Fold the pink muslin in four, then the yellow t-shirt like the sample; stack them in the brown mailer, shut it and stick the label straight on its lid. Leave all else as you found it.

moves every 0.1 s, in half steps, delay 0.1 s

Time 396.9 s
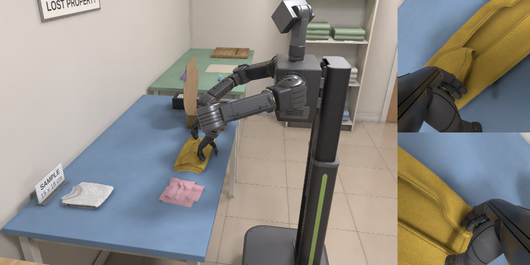C525 R498696658532594489411534529047t513510605i517569605m503570605r490568602l477569592e557626707 L508694601533594494593466482047t513490604i517430605m503431605r489432602l477430591e508616529

R505474497502490508500t500506500i500497500m500498500r500497500l500498500 L503478501502510511500t500496500r500501500
R506472499503488510500t500498500i500499500m500498500r500501500l500501500 L502474503503512512500t500502500i500502500m500502500
R506470499504486511500t500499500 L500472504503514512500
R508474498503482512500 L500474507504516514500
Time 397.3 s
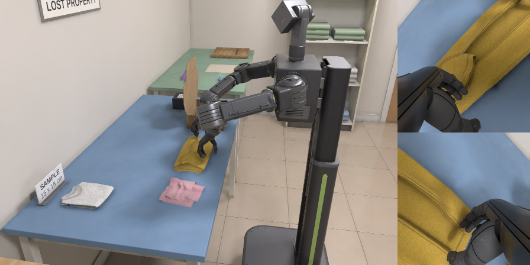C525 R499692657528596493407529524040t513514604i517566605m503567605r490566602l477567592e559625709 L508690602526596493593473476041t513486604i517433605m503433605r489433602l477431591e508614529

R508478498502480511500 L498478508504520514500
R511482498499476510500 L495482512504522511500
R511486498499472510500 L492486514505526509500
R512490500499470510500 L487488517506526506500
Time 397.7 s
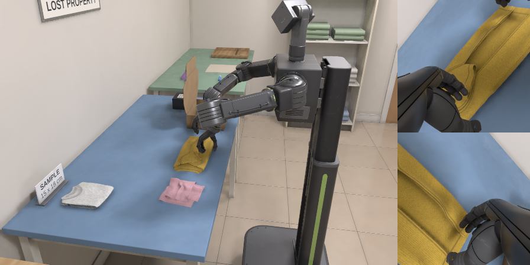C525 R500688657522597496403522511041t513513604i517566605m503567605r490567602l477568592e561623712 L507687604518598493591481464042t513488604i517434605m503434605r489433602l477431591e508612528

R513490499499468510500 L483488519506528506500e498486501
R516492500496468509500 L481488523506528506500e497484507
R514492501496468509500 L479488527507528508500e496484509
R514492501496470509500 L477490528507528508500
